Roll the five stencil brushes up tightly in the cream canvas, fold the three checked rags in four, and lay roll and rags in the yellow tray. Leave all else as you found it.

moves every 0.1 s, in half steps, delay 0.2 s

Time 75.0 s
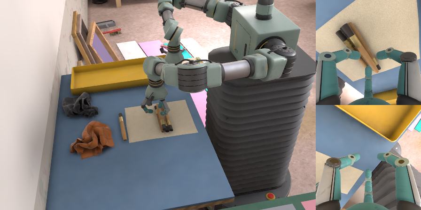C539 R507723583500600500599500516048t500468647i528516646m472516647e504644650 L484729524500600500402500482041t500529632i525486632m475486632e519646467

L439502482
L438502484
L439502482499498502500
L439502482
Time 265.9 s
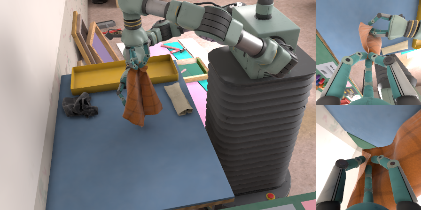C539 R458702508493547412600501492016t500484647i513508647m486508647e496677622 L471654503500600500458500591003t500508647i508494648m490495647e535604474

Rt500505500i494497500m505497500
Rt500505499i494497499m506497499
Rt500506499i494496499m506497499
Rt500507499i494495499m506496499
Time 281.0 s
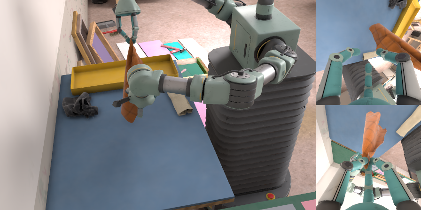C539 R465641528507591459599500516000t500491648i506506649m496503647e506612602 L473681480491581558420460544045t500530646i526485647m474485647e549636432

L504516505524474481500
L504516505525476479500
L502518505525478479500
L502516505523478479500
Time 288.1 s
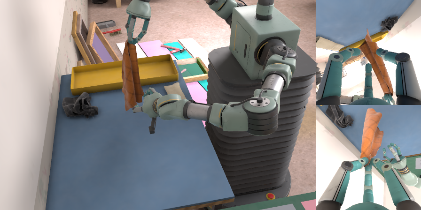C539 R466641528467591475561500421000t500491648i504507649m495503648e512603607 L475694494458551575413500451045t500530646i526485647m474485647e563650421

R504496502499536502500 L505498516501488503500
R504498502499536502500 L505498516499488502500
R504498502500536500500 L506498519502488501500
R504498500501536498500 L506498519502488501500
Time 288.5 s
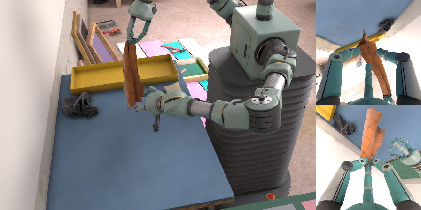C539 R466641528462591483542500409000t500492647i503508648m494502648e514600603 L475694497451550571417500444045t500530646i526485647m474485647e564648421

R504496500501536498500 L506498519502488501500
R503498499500536500500 L504496518501488503500
R502498501500536500500 L505498516501488503500
R502498501499536502500 L506498517502490501500
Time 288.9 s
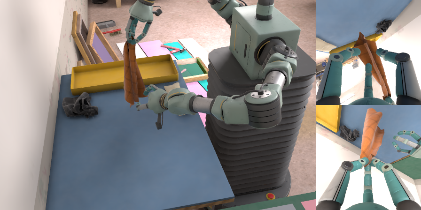C539 R466641528460591492520500402000t500492647i502508648m493502648e517599598 L475694499446549568422500437045t500530646i526485647m474485647e564644421

R504498502499532502500 L506498517502490501500
R504498502499528502500 L506496515502492501500
R504496502500520500500 L505496512501492503500
R504496502502516501500 L504498509
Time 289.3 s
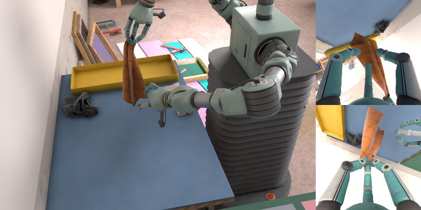C539 R466641527458591500499500400000t500492647i501508648m493502648e519598592 L476694502441548565426500433045t500530646i526485647m474485647e562637424

hold
hold
hold
L503496504500500500500
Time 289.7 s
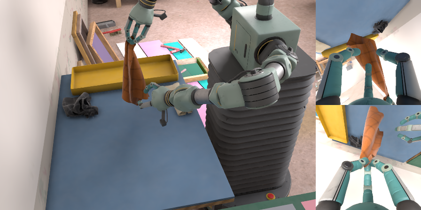C539 R466641527458591505490501400000t500492647i501508648m493501648e520597589 L476694503439547563428500430045t500530646i526485647m474485647e560631427

hold
hold
hold
R502498505
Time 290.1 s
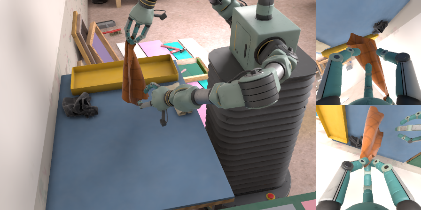C539 R466641527458591505490501401000t500492647i501508648m493501648e520597589 L476694503439547563428500430045t500530646i526485647m474485647e560631427

R502500505
hold
hold
hold
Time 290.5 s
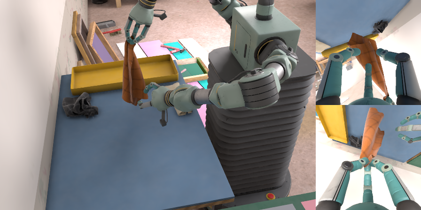C539 R466641528458591505490501401000t500492647i501508648m493501648e520597589 L476694502439547563428500430045t500530646i526485647m474485647e560632427

hold
hold
hold
hold
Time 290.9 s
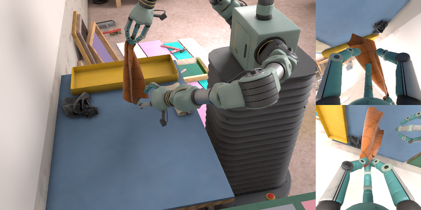C539 R466641528458591505490501401000t500492647i501508648m493501648e520597589 L476694502439547563428500430045t500530646i526485647m474485647e560632427

hold
hold
hold
hold
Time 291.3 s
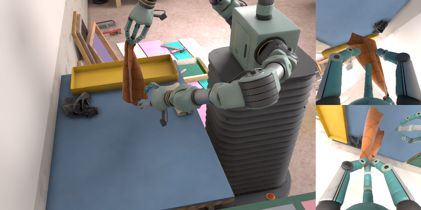C539 R466641528458591505490501400000t500492647i501508648m493501648e520597589 L476694502439547563428500430045t500530646i526485647m474485647e560632427

hold
hold
hold
hold
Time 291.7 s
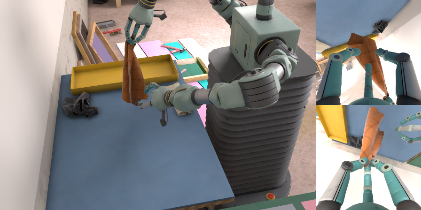C539 R466641528458591505490501400000t500492647i501508648m493501648e520597589 L476694502439547563428500430045t500530646i526485647m474485647e560632427

hold
hold
hold
hold
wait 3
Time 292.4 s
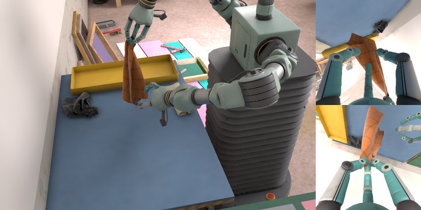C539 R466641528458591505490501400000t500492647i501508648m493501648e520597589 L476694502439547563428500430045t500530646i526485647m474485647e560632427

hold
hold
hold
hold
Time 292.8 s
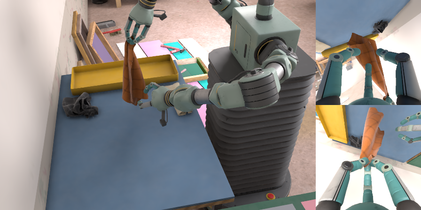C539 R466641528458591505490501400000t500492647i501508648m493501648e520597589 L476694502439547563428500430045t500530646i526485647m474485647e560632427

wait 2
L497500505
L491502509500502500500
L483506514500506500500
L479508518500508500500
L473510520500508500500
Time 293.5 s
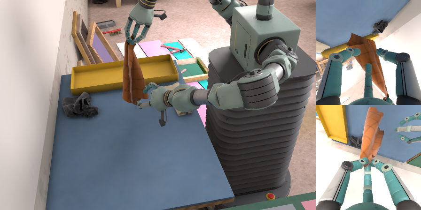C539 R466641528458591505490501400000t500492647i501508648m493501648e520597589 L475695503439547564428500431045t500530646i526485647m474485647e559632427

L470512522500510500500
L469512524500510500500
L468512526502510501500
L472512530502508501500
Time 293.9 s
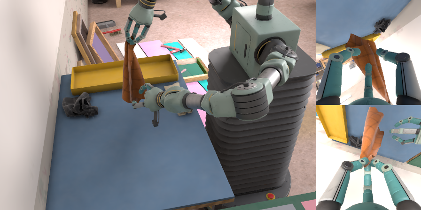C539 R466641528458591505490501400000t500492647i501508648m493501648e520597589 L470697506443547567424500435045t500530646i526485647m474485647e555641426

L479512534500506500500
L487510541
L492508544
L496508545
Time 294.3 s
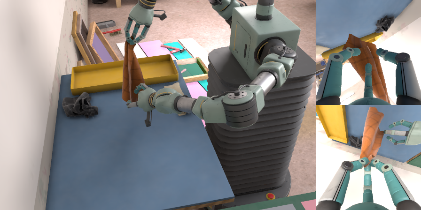C539 R466641528458591505490501400000t500492647i501508648m493501648e520597589 L465700511447547570421501439045t500530646i526485647m474485647e550649429

L497510544
L497508539
L498506533
L499504527
